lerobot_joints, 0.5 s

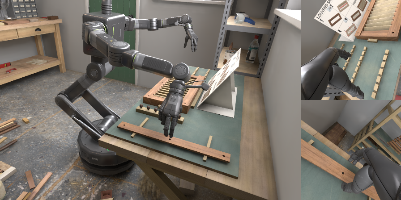R joints 86 43 -83 33 -131 85 -89, 581 -608 859, 0 1 -100, -14 -99 -1, 62, tips 15 8 124, 24 85 126, 6 86 126, -10 40 66, -21 39 60. L joints 82 62 -64 83 101 -72 -31, 547 338 963, 0 0 -100, -66 75 0, 96, tips 15 12 123, 24 -106 124, 6 -106 125, -10 -40 66, -22 -39 60. Torso joints 242. Base. Camera 642 -1271 1333, -20 86 -47, 97 26 5
{"right_j1.pos": 86.3, "right_j2.pos": 43.0, "right_j3.pos": -82.6, "right_j4.pos": 33.1, "right_j5.pos": -131.4, "right_j6.pos": 85.2, "right_j7.pos": -89.2, "right_grip.pos": 65, "right_thumb_x.pos": 14.8, "right_thumb_y.pos": 8.2, "right_thumb_z.pos": 124.3, "right_index_x.pos": 23.7, "right_index_y.pos": 85.2, "right_index_z.pos": 125.6, "right_middle_x.pos": 6.2, "right_middle_y.pos": 85.8, "right_middle_z.pos": 125.6, "right_ring_x.pos": -9.7, "right_ring_y.pos": 40.1, "right_ring_z.pos": 66.3, "right_little_x.pos": -21.0, "right_little_y.pos": 38.8, "right_little_z.pos": 59.8, "left_j1.pos": 82.3, "left_j2.pos": 61.8, "left_j3.pos": -63.8, "left_j4.pos": 82.9, "left_j5.pos": 100.7, "left_j6.pos": -71.8, "left_j7.pos": -30.8, "left_grip.pos": 100, "left_thumb_x.pos": 15.4, "left_thumb_y.pos": 12.1, "left_thumb_z.pos": 123.1, "left_index_x.pos": 23.6, "left_index_y.pos": -105.6, "left_index_z.pos": 124.3, "left_middle_x.pos": 6.2, "left_middle_y.pos": -106.3, "left_middle_z.pos": 125.4, "left_ring_x.pos": -9.8, "left_ring_y.pos": -40.1, "left_ring_z.pos": 66.1, "left_little_x.pos": -21.6, "left_little_y.pos": -39.1, "left_little_z.pos": 59.8, "t1.pos": 241.6, "forward.pos": 0.0, "left.pos": 0.0, "turn_left.pos": 0.0}

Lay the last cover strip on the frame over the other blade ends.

{"right_j1.pos": 84.5, "right_j2.pos": 40.5, "right_j3.pos": -82.7, "right_j4.pos": 27.7, "right_j5.pos": -131.4, "right_j6.pos": 81.8, "right_j7.pos": -89.2, "right_grip.pos": 65, "right_thumb_x.pos": 14.8, "right_thumb_y.pos": 7.9, "right_thumb_z.pos": 124.3, "right_index_x.pos": 23.7, "right_index_y.pos": 85.6, "right_index_z.pos": 125.6, "right_middle_x.pos": 6.1, "right_middle_y.pos": 86.0, "right_middle_z.pos": 125.6, "right_ring_x.pos": -9.7, "right_ring_y.pos": 40.2, "right_ring_z.pos": 66.3, "right_little_x.pos": -20.8, "right_little_y.pos": 38.8, "right_little_z.pos": 59.8, "left_j1.pos": 82.2, "left_j2.pos": 61.8, "left_j3.pos": -63.8, "left_j4.pos": 82.9, "left_j5.pos": 100.8, "left_j6.pos": -71.8, "left_j7.pos": -30.8, "left_grip.pos": 100, "left_thumb_x.pos": 15.6, "left_thumb_y.pos": 11.6, "left_thumb_z.pos": 123.0, "left_index_x.pos": 23.5, "left_index_y.pos": -105.8, "left_index_z.pos": 124.7, "left_middle_x.pos": 6.1, "left_middle_y.pos": -106.5, "left_middle_z.pos": 125.7, "left_ring_x.pos": -9.9, "left_ring_y.pos": -40.4, "left_ring_z.pos": 65.6, "left_little_x.pos": -21.4, "left_little_y.pos": -39.1, "left_little_z.pos": 59.9, "t1.pos": 241.6, "forward.pos": 0.1, "left.pos": 0.0, "turn_left.pos": 0.0}
